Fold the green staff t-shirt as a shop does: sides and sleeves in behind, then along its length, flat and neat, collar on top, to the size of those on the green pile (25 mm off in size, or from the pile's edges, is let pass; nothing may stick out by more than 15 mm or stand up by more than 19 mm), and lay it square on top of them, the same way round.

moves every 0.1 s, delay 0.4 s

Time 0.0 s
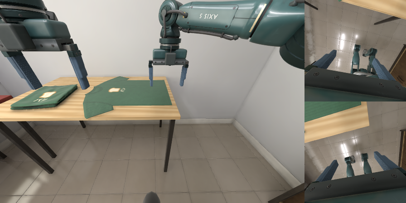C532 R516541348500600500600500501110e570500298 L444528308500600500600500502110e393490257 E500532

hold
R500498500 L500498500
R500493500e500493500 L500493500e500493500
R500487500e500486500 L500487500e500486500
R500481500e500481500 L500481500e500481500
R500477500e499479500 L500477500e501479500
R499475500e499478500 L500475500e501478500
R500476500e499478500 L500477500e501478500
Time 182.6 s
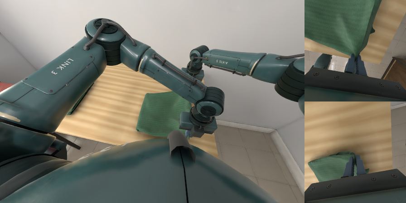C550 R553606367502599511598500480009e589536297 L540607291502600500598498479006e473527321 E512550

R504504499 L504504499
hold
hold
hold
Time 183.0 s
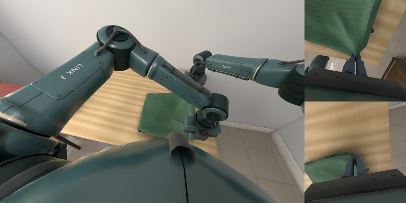C550 R559611365502599511598500480009e592538296 L546612290502600500598498479006e479529319 E512550

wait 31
L500500499
hold
L499500498
L499500497
L500500497
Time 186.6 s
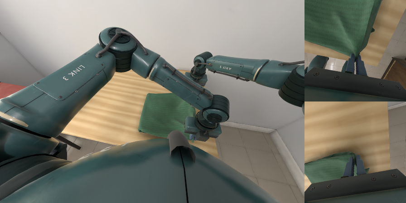C550 R559612365502599511598500480009e593539296 L546612290502600500598498479006e480530319 E512550

L500500497
hold
L500500498
hold
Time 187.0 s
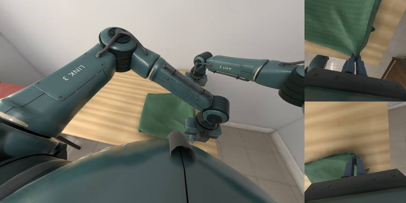C550 R559612365502599511598500480009e593539296 L546612289502600500598498479006e480530319 E512550

hold
hold
hold
L499500499
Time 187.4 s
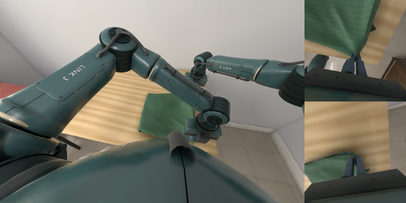C550 R559612365502599511598500480009e593539296 L546613288502600500598498479006e480530318 E512550

L499500498
L500500498
L500499497
L499499496
L499500496
L500500497
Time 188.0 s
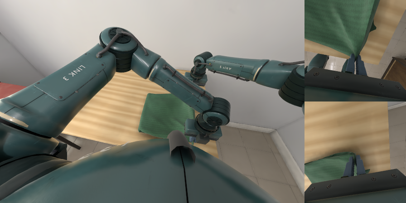C550 R559612365502599511598500480009e593539296 L546613287502600500598498479006e480530318 E512550

L500500497
L500500497
L499500497
L499500497
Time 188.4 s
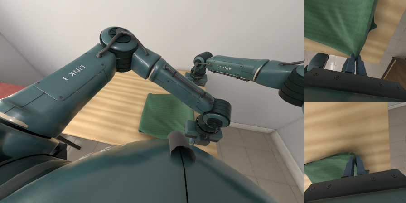C550 R559612365502599511598500480009e593539296 L545612286502600500598498479006e480530318 E512550

hold
L500500498
hold
hold
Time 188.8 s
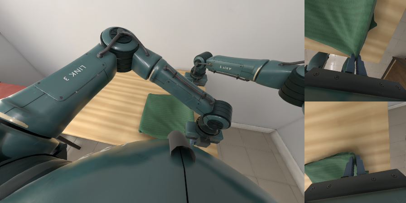C550 R559612365502599511598500480009e593539296 L545612285502600500598498479006e481530318 E512550

hold
hold
hold
hold
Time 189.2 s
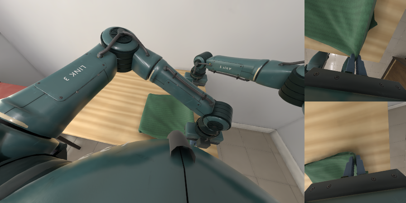C550 R559612365502599511598500480009e593539296 L545612284502600500598498479006e481530318 E512550

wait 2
L500500501
L501500503
L501500504
L501500505
L501500506
L501500505
L501499504
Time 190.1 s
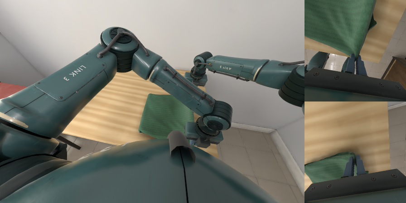C550 R559612365502599511598500480009e593539296 L545612285502600500598498479006e481530318 E512550

L500499503
L500500502
hold
hold
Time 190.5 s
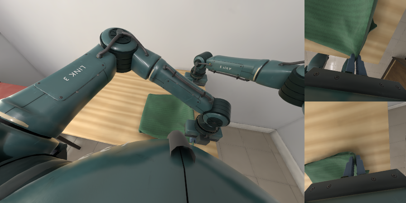C550 R559612365502599511598500480009e593539296 L546613287503600500598498479006e480531318 E512550

hold
R500503500
R500506500500500500505
R500507500
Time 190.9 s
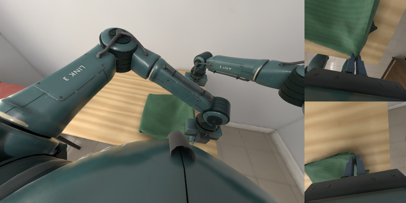C550 R559612365502599511598500480009e593539296 L546612288502600500598498479006e480531319 E512550

R500506500500500500507
R500506500
R500507500500500500507
R500507500
R500507500500500500507
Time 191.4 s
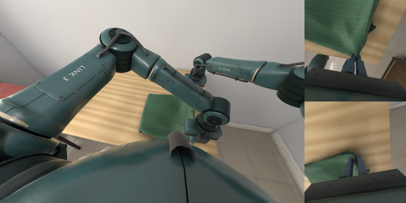C550 R559614365502599511598500480014e592540296 L546612288502600500598498479006e480531319 E512550

R500507500
R500506500
R500503500
R500501500
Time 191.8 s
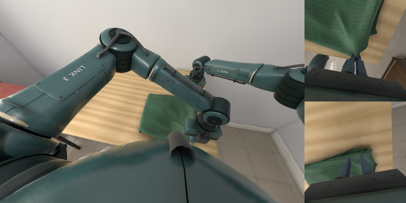C550 R559617365502599511598500480028e592542296 L546612288502600500598498479006e480531319 E512550

hold
hold
R500497500
R501493501500500500503
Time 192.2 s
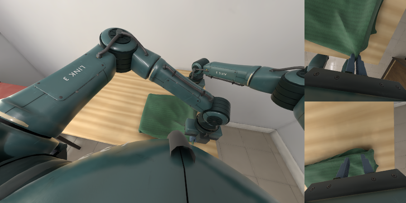C550 R559619365502599510598500480035e591543296 L546612288502600500598498479006e480531319 E512550

R501491501
R501490501
R501488500
R502487500 L499499501
R503486500
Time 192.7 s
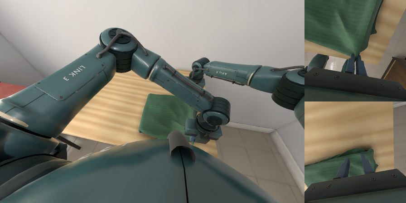C550 R559618366502599511598500480035e591542296 L546612288502600500598498479006e480531319 E512550

R504485500500500500504
R505485500 L499500500
R505484499 L498499501
R506484499 L498499501
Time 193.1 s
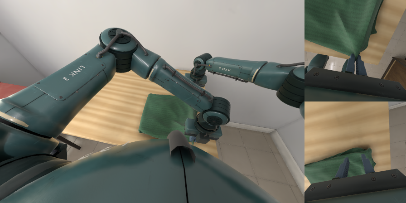C550 R560614366502599511598500480038e593540296 L546612288502600500598498479006e480531319 E512550

R507485499500501500505 L498499501
R507485498499503501500 L497498501
R507485497499506501500e505489496 L496497502
R509486494498510501500 L494495502
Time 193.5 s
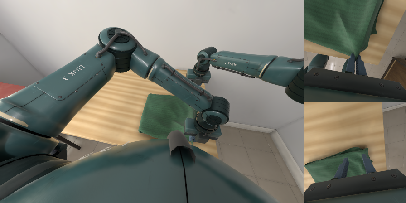C550 R562606365502599511598500480042e595536295 L545612288502600500598498479006e479530319 E512550

R510486491498513501505 L491492502
R512487488498514501500 L489489502
R512487485498513501500 L487487503
R513489483497513501500 L485485504
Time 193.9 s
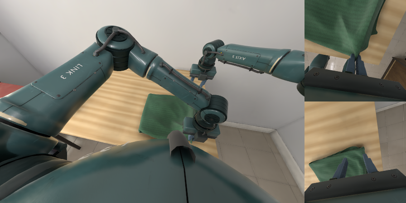C550 R565599365502599510597501475047e597532293 L544611289503600500598498479006e478530319 E512550

R513490482498512501504 L483483503e481486504
R513491481498511501500 L483483503e481485503
R513491481498511501500 L483483503e480487503
R513492482498510501500 L483483504e481489502
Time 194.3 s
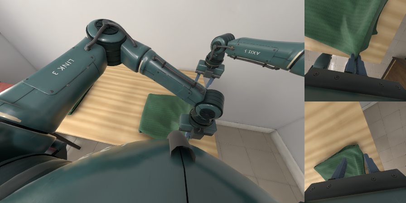C550 R570593359502600507590501456052e602528289 L539607290503600500598498479006e473526321 E512550

R512493483498509501503 L484484504e481490502
R510494484498509501500 L486486503499500500500e482491501
R509496486498507500500 L487487503
R509497488499506500500 L489489502
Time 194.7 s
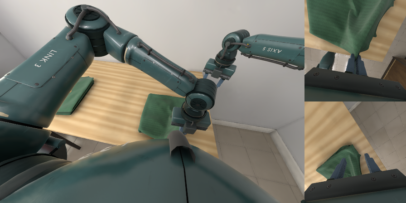C549 R576589351501600504580502441056e610525283 L531599292503600500598497479006e464521322 E512550

R507497490499505500500 L491491502
R504498494 L495495501
hold
hold
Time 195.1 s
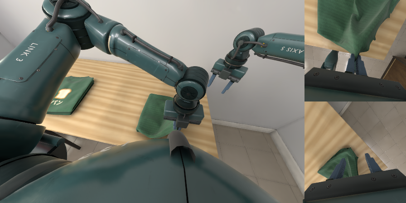C550 R581587344500600501572501431059e615524277 L525593293503600500598497479006e456517323 E512550

hold
hold
hold
hold
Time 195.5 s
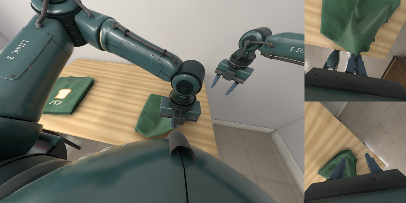C550 R583586341500600500569500427059e617523275 L522590294502600500598498479006e453515323 E512550

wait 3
Re501504500
Re503514500
R500500500e504522500
Re503526501
Re501524502
Re501523501
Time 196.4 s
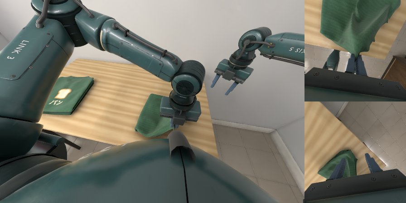C550 R583586341500600500569500428059e617524275 L522591294502600500598498479006e453515323 E512550

R500500501501500500500e499524501 Le499500500
Re498525501
Re497524501
Re495524502
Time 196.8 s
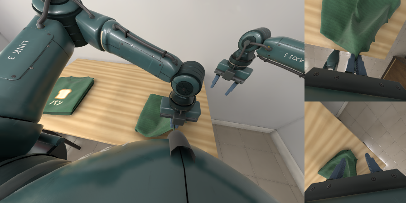C550 R583586341500600500569500428059e618535276 L522591294502600500598498479006e453516323 E512550

Re493524503
Re492524503
R500500500e490524504
Re489524503
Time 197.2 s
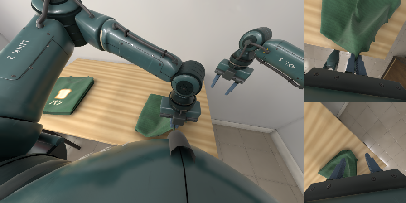C550 R583586341500600501569501428059e617545276 L522591294502600500598498479006e453515323 E512550

R501501497501499502500
R502502493501498503500
R503502489502497504500
R502502488502496506500
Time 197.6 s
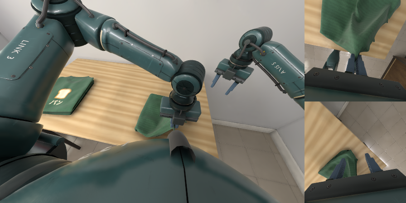C550 R583586341500600500569500428059e614556278 L522591294502600500598498479006e453515323 E512550

R503503486502495507500
R503504485503494507500
R503504483503494508500
R502504482503494509500
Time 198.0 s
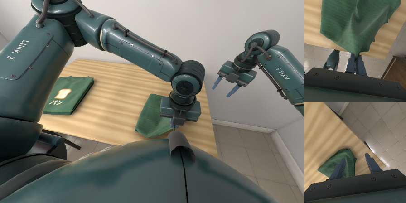C550 R584587338494600503571506430059e615561274 L522591294502600500598498479006e453515323 E512550

R502505481504493510500
R501505480504492510500
R500505480504492510500
R499506480504492511500e509506471
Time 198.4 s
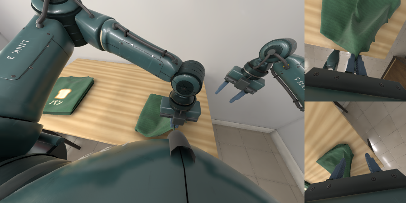C550 R585588331482598506576518437059e621563265 L522591294502600500598498479006e453515323 E512550

R497506480504492512500
R496506480504492512500
R495506481505493511500
R493506482506494510500
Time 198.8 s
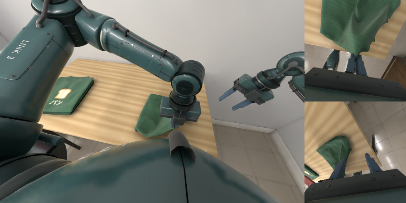C550 R585590322467594509579533448059e627565252 L522591294502600500598498479006e453515323 E512550

R492506482506495510500
R492506483506495511500
R492506485506495510500
R492505486506496509500
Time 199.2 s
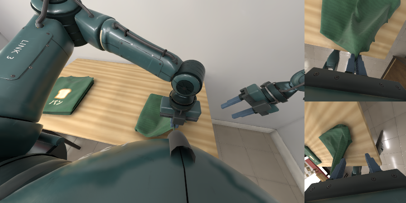C550 R584593315451587511577548459059e630566239 L522590294502600500598498479006e453515323 E512550

R492505487506496509500
R492506488505496509500
R492506489504496508500
R492505490504497507500
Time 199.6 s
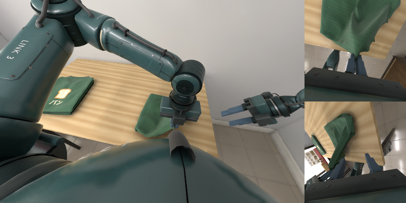C550 R580596306436576515571565472059e632564227 L522590294502600500598498479006e453515323 E512550

R492504491504497506500
R493503492504498506500
R494503494503498505500
R495503495502498504500
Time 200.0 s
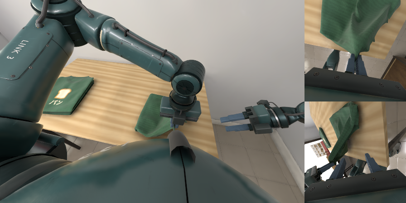C550 R576598301426565516563575482059e633561219 L522590294502600500598498479006e453515323 E512550

hold
R499501499
hold
hold
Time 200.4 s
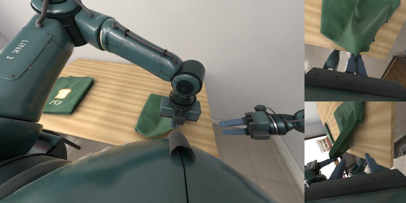C549 R573600298421559517558581487059e633561216 L522590294502600500598498479006e453515323 E512550

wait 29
L503503499
R501500500 L505507499
R502500500 L507510499
R503500499 L509511498
R504500499 L511513498
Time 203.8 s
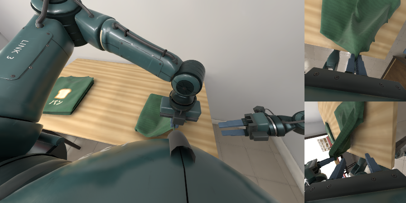C550 R573600298420557517556582488059e632561215 L522590294502600500598498479006e453515323 E512550

R504500499 L511515498
R504500499 L512517498
R504500499 L513518498
R504500500 L513519497501500500500
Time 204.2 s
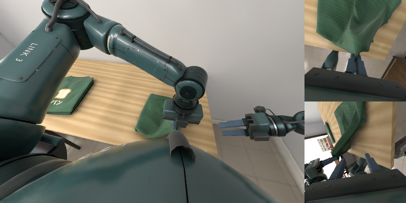C550 R573600297420557517556582488059e632561215 L526594293502600499598498479006e457518323 E512550

R505500499 L513520497
R505500499 L513520498
R505500499e498505498 L512520498e516511497
R505500499e497508497 L512521498e516511496
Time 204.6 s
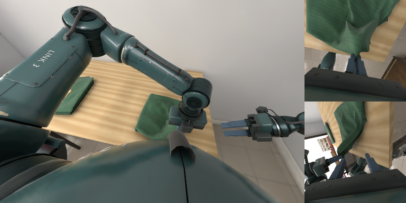C550 R575600297420557517556582488059e633559214 L531602292502600499598497479006e464523323 E512550

R505500499e497507497 L512521498500500500500
R505500499e498505498 L511520498
R504500499e498506498 L510518498
R504500499e497507498 L509518498
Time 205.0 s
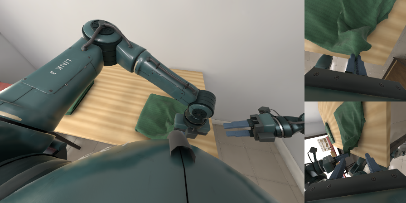C550 R577600297420557517556582488059e632560214 L536609291502600500598498479006e471528322 E512550

R504500499e497507498 L508517499
R504500499e497507498 L507515499
R504500499e497508498 L506514499
R503500500e497508499 L505512499
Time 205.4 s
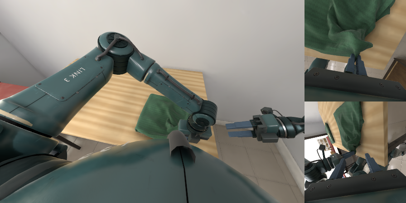C550 R579600296420557517556582488059e631562212 L542619290502600500598498479006e477534320 E512550

R503500500e497507499 L505511499
R502500500 L504509499
R501501499 L502507499
L501504500
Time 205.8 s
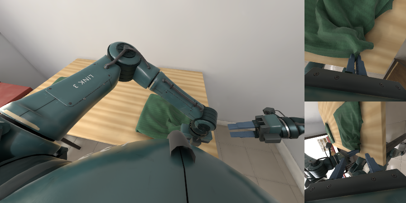C550 R581600296420557517556582488059e630566212 L545626289502600499598498479006e481539318 E512550

hold
hold
hold
hold
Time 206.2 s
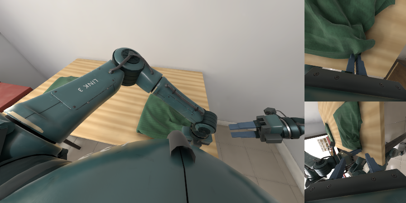C549 R582600296420557517556582488059e629568211 L547630289503600499598497479006e483542317 E512550

L500500501500500500506
hold
L500500500500500500506
hold
L500499500
hold
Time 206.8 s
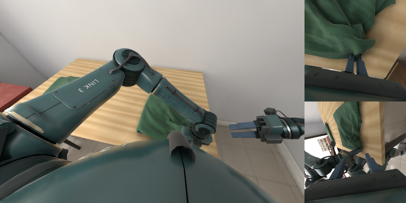C549 R582600296420557517556582488059e629567211 L547630289503600500598497479009e483542317 E512550

hold
hold
L500500499
L500500497
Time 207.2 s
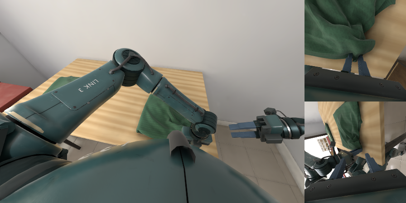C550 R582600296420557517556582488059e629567211 L547630289503600500598497479018e483542317 E512550

L499500496
L499500495
L499500495
L499500495
L499501496
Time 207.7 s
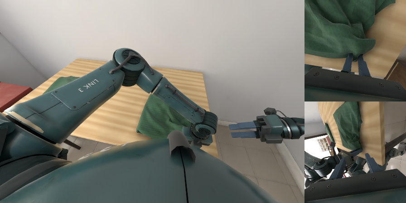C550 R582600296420557517556582488059e629567211 L547630288503600500598497479018e483542317 E512550

L500501497
L500500498
hold
hold
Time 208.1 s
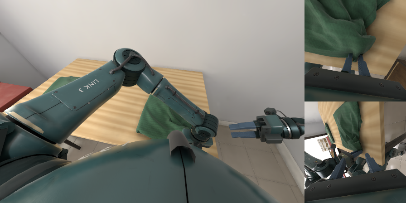C550 R582600296420557517556582488059e629567211 L546630286503600500598497479018e484542317 E512550

hold
L500500500500500500503
L500499500500500500506
hold
L500499500500500500503
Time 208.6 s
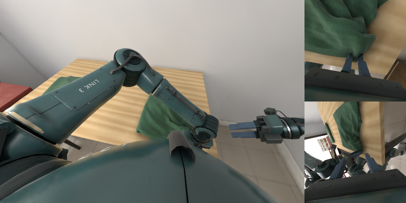C550 R582600296420557517556582488059e629567211 L546630285503600500598497479018e484542317 E512550

L500499500
hold
hold
hold
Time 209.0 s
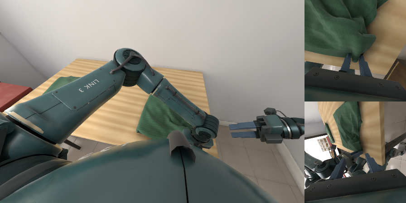C550 R582600296420557517556582488059e629567211 L546630285503600500598497479027e484542317 E512550

L500500499
L499500498
L499500497
L499500496
L499500495
L499500495e499505500
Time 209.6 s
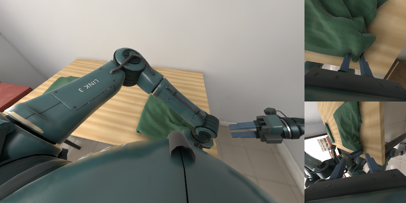C550 R582600296420557517556582488059e629567211 L546630285503600500598497479027e484541317 E512550

L499500495e499509500
L499501495e499508500
Le499506500
R501499500
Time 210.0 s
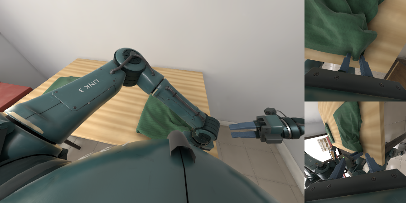C550 R582600296420557517556582488059e629568211 L546630283503600500598497479027e484542317 E512550

hold
R500500500
hold
L500502500
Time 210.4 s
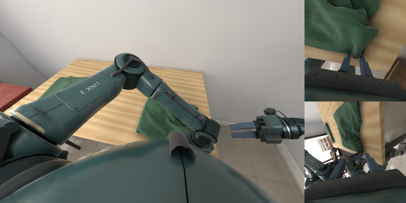C550 R582601296420557517556582488059e629568211 L546630282503600500598497479027e483545317 E512550

L500503500
L500504500
L500504500
hold
L500501500
hold
